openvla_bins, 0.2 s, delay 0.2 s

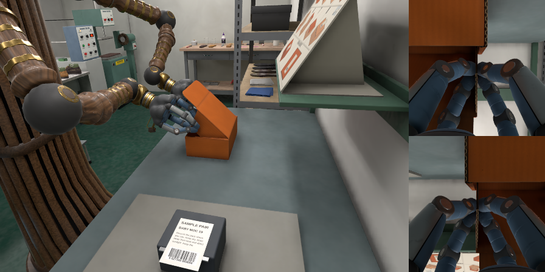R -34 -36 932, 87 49 -1, 47 -84 26, 2, tips 0 -10 178, 12 1 178, 1 12 178, -11 0 177. L 19 -128 1118, 87 49 -1, -12 23 97, 2, tips 0 11 178, 11 -1 178, 1 -11 178, -11 0 178. Base. Camera 500, -4 -90 -44

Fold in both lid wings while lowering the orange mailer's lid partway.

128 126 127 128 128 128 0 128 126 130 130 128 130 128 131 130 126 128 130 128 128 128 128 128 128 0 128 128 128 128 128 128 128 128 128 128 128 128 128 128 128
